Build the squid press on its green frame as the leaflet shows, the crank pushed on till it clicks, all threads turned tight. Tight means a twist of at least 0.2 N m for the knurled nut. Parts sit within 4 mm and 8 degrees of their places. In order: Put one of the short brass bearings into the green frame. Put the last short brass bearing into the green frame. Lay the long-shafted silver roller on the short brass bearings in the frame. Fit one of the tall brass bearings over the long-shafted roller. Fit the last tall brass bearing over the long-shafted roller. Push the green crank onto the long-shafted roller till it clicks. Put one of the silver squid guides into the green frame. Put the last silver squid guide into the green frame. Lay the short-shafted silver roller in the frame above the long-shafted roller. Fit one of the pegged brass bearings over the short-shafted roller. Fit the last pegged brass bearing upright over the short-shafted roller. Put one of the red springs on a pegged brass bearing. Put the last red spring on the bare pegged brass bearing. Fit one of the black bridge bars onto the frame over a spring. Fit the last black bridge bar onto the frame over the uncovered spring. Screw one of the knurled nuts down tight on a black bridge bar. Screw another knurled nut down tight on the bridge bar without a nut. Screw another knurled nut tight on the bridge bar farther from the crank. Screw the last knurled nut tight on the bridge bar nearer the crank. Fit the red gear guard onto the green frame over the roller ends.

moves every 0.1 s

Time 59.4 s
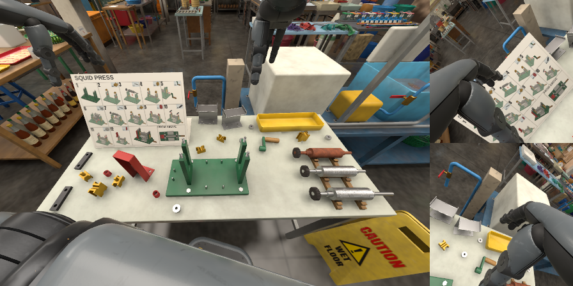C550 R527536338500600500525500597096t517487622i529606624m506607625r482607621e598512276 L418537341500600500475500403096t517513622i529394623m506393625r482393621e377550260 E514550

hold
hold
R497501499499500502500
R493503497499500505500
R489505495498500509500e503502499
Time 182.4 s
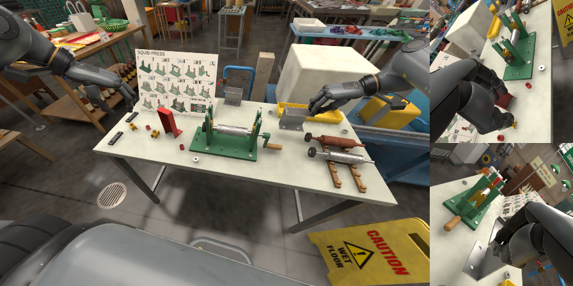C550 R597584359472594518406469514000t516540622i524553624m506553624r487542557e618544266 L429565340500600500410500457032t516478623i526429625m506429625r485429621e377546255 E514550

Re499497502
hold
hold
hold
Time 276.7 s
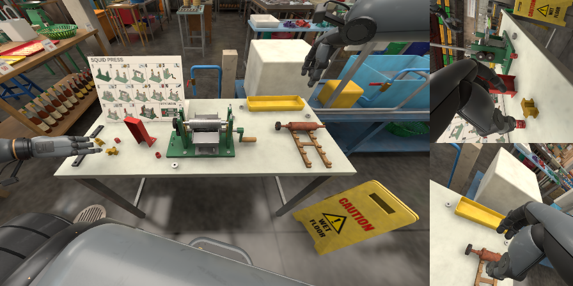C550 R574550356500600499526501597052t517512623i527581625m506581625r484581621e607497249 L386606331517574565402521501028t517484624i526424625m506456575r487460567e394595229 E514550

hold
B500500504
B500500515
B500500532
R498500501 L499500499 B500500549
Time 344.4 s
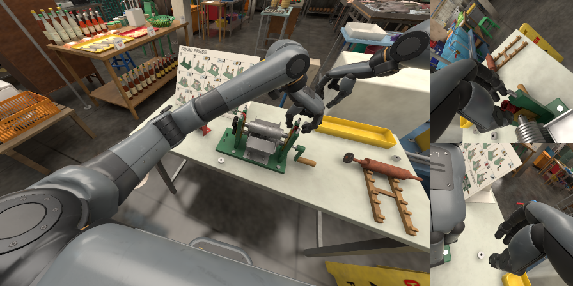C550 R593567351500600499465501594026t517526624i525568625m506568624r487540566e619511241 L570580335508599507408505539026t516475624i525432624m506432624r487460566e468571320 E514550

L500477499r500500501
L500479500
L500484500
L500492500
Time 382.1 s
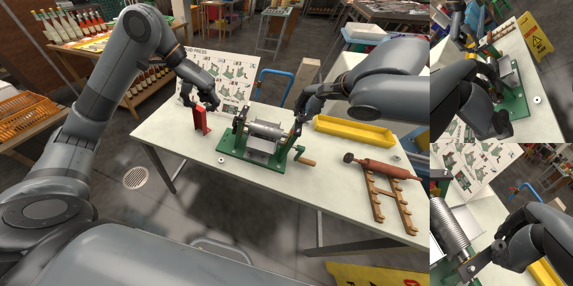C550 R573575340500600499504501600016t516531623i525565625m506563624r486543557e619510239 L491567341500600499401500514017t517477608i526430609m506456575r487460567e410573308 E514550

R500500500500549500500e484485526
R501500500500531500500
R501500500500511500500
Rt502514496i499490497m500495498
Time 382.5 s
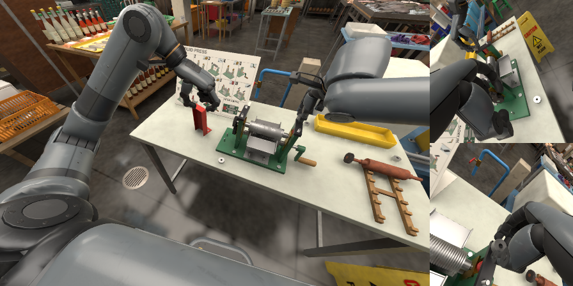C550 R573575340500600500548500588016t516531623i525565625m506563623r486543557e615506245 L492567341500600499401500514017t517477608i526430609m506456575r487460567e410573308 E514550

Rt502512497i499491498m500496499
Rt502509498i499493498m500497499
Rt500503499i500498499m500499499
Rt499500500i500501500m500501500
R501501500500501500500t500499500i500501500m500502500
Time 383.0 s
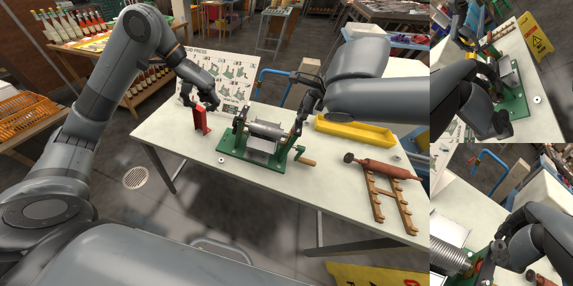C550 R573575340500600500548500587019t516529624i525566625m506563623r486543557e615506246 L491567341500600499401500514017t517477608i526430609m506456575r487460567e410573308 E514550

R500501502500500500500t500499500i500502500m500502500
R497501510500497500500t500498500i500502500m500503500
R496500518500493500500t500495500i500504500m500505501r500499502
R501500522500492500500t501497499r500499505
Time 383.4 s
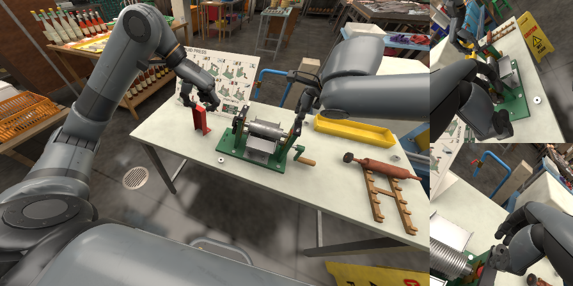C550 R572575343500600500546500589027t515523624i525568625m506566624r486543557e613506249 L491567341500600500401500514017t517477608i526430609m506456575r487460567e410573308 E514550

R507500523500492500500t502501499r500498506
R513500519501492500500t501507499m500502500r500498506
R518501511501491500500t499513499r500499505
R518501499500491500500t495514498
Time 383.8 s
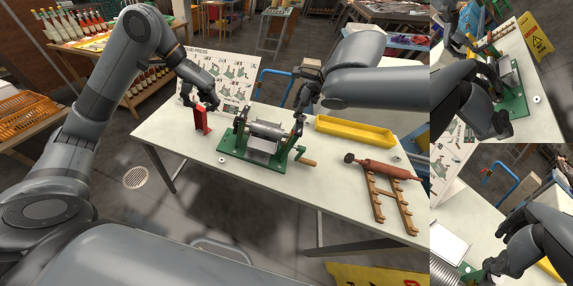C550 R575575351500600500533500594037t525517624i526571625m506570624r487540564e615507250 L492567341500600499401500514017t517477608i526430609m506456575r487460567e411573307 E514550

R515502487500491500500t494511498
R507501478500491500500t492504499r500500501e510503477 L503499498
R497502476500491500500t493497501e508502479
R486501481500491500500t494492502
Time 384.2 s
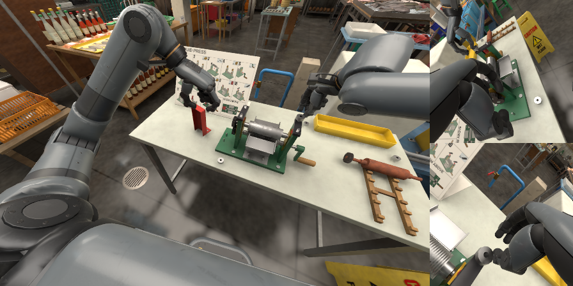C550 R578575345500600500523500597019t517535620i526571625m506571624r487540566e617509242 L491567341500600499401500514017t517477608i526430609m506456575r487460567e410573308 E514550

R481501489500491500500t498489502 L498500500
R481500501500491500500t501491502
R483501511500491500500t504494502 L498500501
R490500519500491500500t504498501
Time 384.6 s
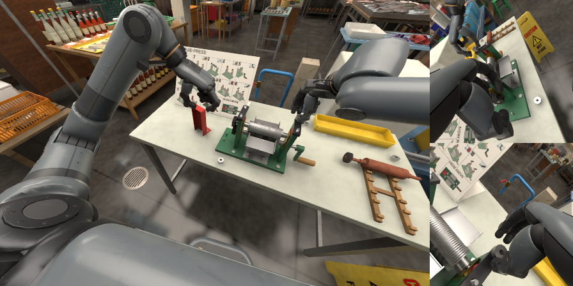C550 R571576344500600500509500600036t512518624i526571625m506571624r487540566e617509244 L491567341500600500401500514017t517477608i526430609m506456575r487460567e410573308 E514550

R497500523500492500500t505503500
R505500521500492501500t504509499
R513501516501492500500t501514499
R518501504501492500500t496514499 L503501501
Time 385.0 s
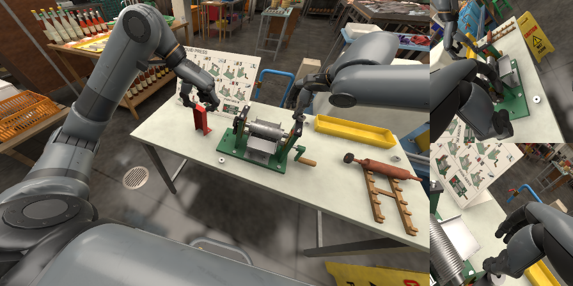C550 R571575351500600500497500600036t524518624i526571625m506571624r487540566e616509248 L491567341500600500401500514017t517477608i526430609m506456575r487460567e411573308 E514550

R519502492500491500500t494510499
R513501481500491500500t494504499
R506501476500492500500t495497500 L501499498
R496502476500492500500t496490502e505502481 L500499499
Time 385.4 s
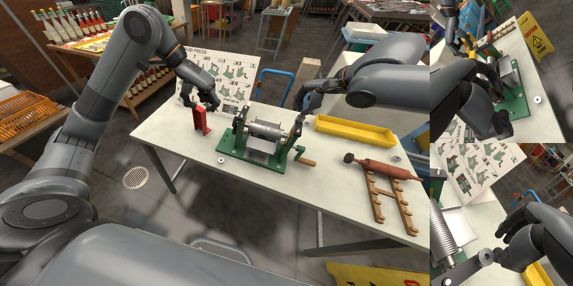C550 R576575346500600500485500599017t515537621i526571625m506571624r487540566e619511241 L492567341500600499401500514017t517477608i526430609m506456575r487460567e410573307 E514550

R488502481500491500500t499486503
R481500493500491500500t502487502 L498499499
R480499505500491500500t504492501
R484501515499491500500t503496501 L498501501
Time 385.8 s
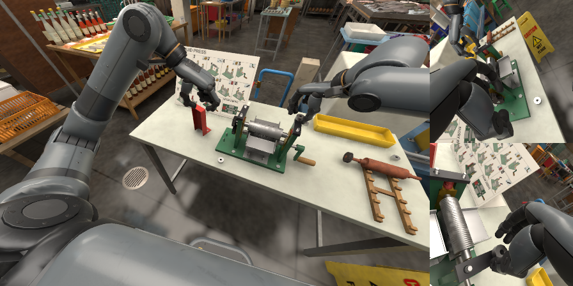C550 R570575343500600500472500596036t513518624i526571625m506571624r487540566e619510241 L492567341500600500401500514017t517477608i526430609m506456575r487460567e410573308 E514550

R489501520500491500500t504501500
R497501521500492500500t503507500
R506501518500492500500t500513499
R515501510501492500500t496514499
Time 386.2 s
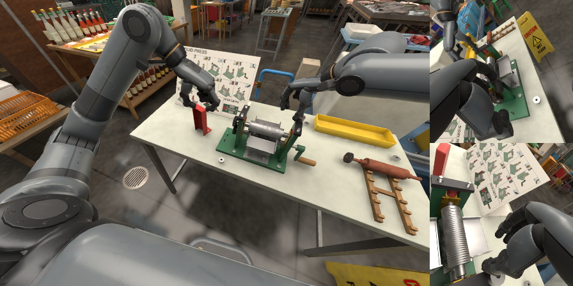C550 R567575350500600499461501592038t525516624i526571625m506571624r487540566e617510249 L492567341500600500401500514017t517477608i526430609m506456575r487460567e411573308 E514550

R521501499501491500500t492512498 L503500501
R519502487500491500500t492505499
R515502478500492500500t494498500
R506502476500492500500t496492502 L501499499
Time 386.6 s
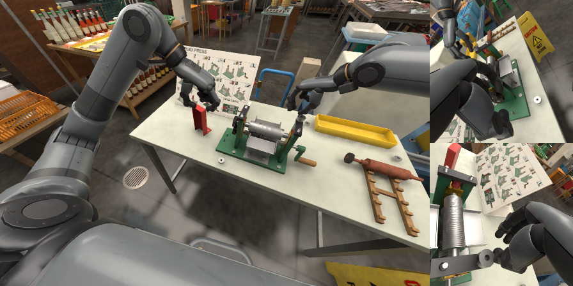C550 R573575346500600501450499587018t515536620i526571625m506571624r487540566e619513243 L492567341500600499401500514017t517477608i526430609m506456575r487460567e410573307 E514550

R496502478499491500500t499487503
R486502485499491500500t503487503e500498498
R480500496500491500500t505492502 L498500499
R480499508500492500500t505495501
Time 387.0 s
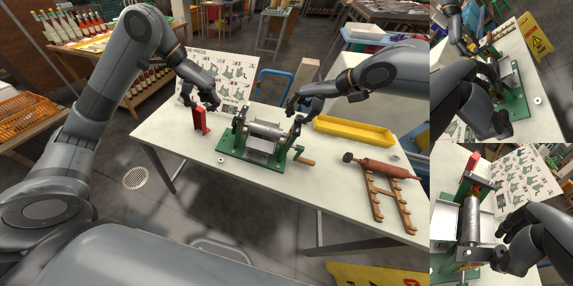C550 R569576341500600500439500579035t513519624i526571625m506571624r487540566e620513242 L492567341500600500401500514017t517477608i526430609m506456575r487460567e410573308 E514550

R483501516499492500500 L498501501
R490501519500492500500t503506499
R498501519500491500500t499511499
R510501514501491500500t496513499
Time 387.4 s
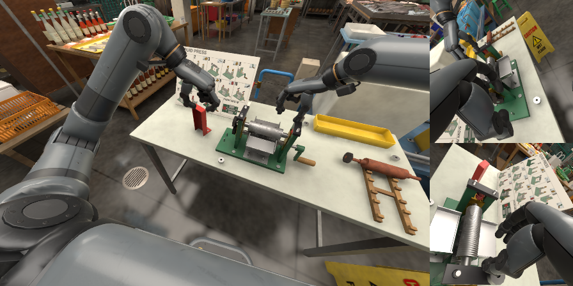C550 R564576347500600499430501571039t526515624i526571625m506571624r487540566e618514252 L491567341500600500401500514017t517477608i526430609m506456575r487460567e410573308 E514550

R519501507501491500500t491511498
R523501494500492500500t493504499 L503500501
R522501484500492500500t493499500
R515502479500492500500t495492502 L502499498
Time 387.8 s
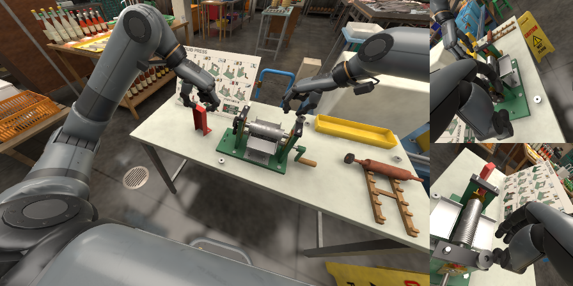C550 R571576346500600501422500562018t515536620i526571625m506571624r487540566e619516249 L492567341500600499401500514017t517477608i526430609m506456575r487460567e410573307 E514550

R506502477499491500500t499487503
R494502481499491500500t503486503e501499494
R484500489499492500500t506491502
R478499500499492500500t504495501 L497500500
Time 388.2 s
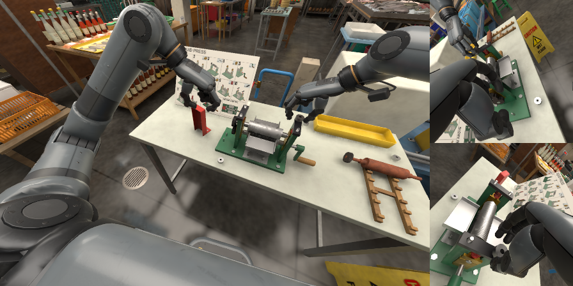C550 R569576340500600500414500552034t514520624i526571625m506571624r487540566e620516247 L492567341500600500401500514017t517477608i526430609m506456575r487460567e410573308 E514550

R478500509500492500500t504499500
R482501515500491500500t503504499
R488501518500492500500t501513499 L499500501
R501500520500495501500t497520499
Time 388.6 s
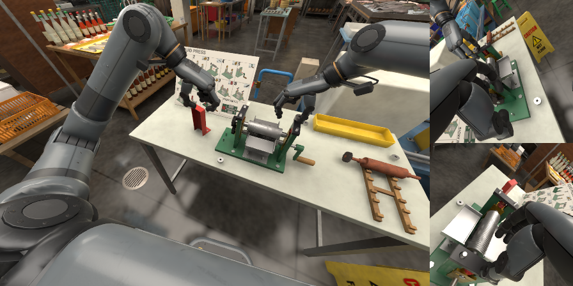C550 R563576344501600499409501541050t526504624i526571625m506571624r487540566e616517256 L491567341500600500401500514017t517477608i526430609m506456575r487460567e410573309 E514550

R513500519501498501500t492525498
R524501512t487525498e502502499 L499502504
R528501503t481524497
R525502495t478518497
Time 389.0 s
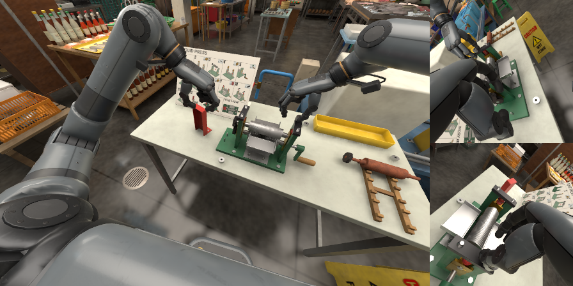C550 R569576345500600498409500541027t534527623i526571625m506571624r487540566e619518256 L491567341500600500401500514017t517477608i526430609m506456575r487460567e411573309 E514550

R517502490t477509497 L504503504
R505501491t477500499
R494500495t480493500 L504501502
R485500504t483489501 L503500502
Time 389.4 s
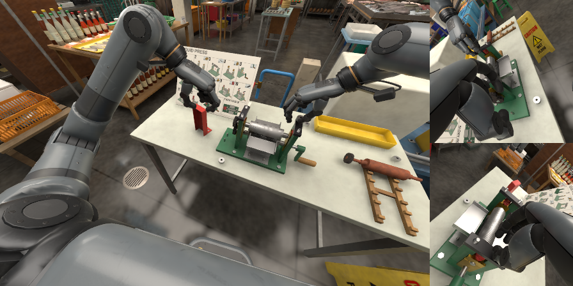C550 R569576338500600499408500540017t517537620i526571625m506571624r487540566e620518249 L492567341500600500401500514017t517477608i526430609m506456575r487460567e410573308 E514550

R480500513t487489501e492495515
R483500522t490492500
R492501528t491499499 L498502503
R507501528t490505498
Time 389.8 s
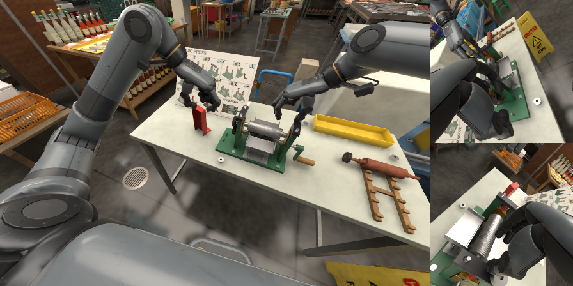C550 R562576343500600498409501541041t520513624i526571625m506571624r487540566e617517256 L492567341500600500401500514017t517477608i526430609m506456575r487460567e410573309 E514550

R519502524t486511498 L499502505
R528502516t483512498
R533502508t477511497 L502503506
R530502500t475505498
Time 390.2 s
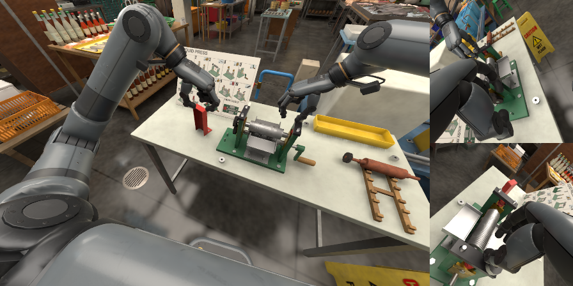C550 R567576344499600498409500541026t530528623i526571625m506571624r487540566e620519256 L492566342500600500401500514017t517477608i526430609m506456575r487460567e411573309 E514550

R524502495t475495499 L505503505
R519501499t476487501 L505502504
R516500504t478479503 L505501503
R516499507t479474504 L505501503
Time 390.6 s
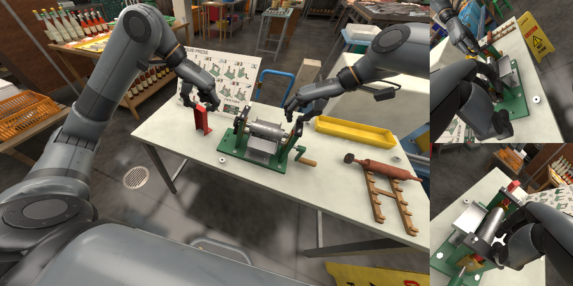C550 R571576339499600499408500540011t522543619i526571625m506571624r487540566e622519250 L492567341500600500401500514017t517477608i526430609m506456575r487460567e411573309 E514550

R516499507501501499500t479469503
Rt478465503 L505501502
R516500508t478462502
Rt478463500
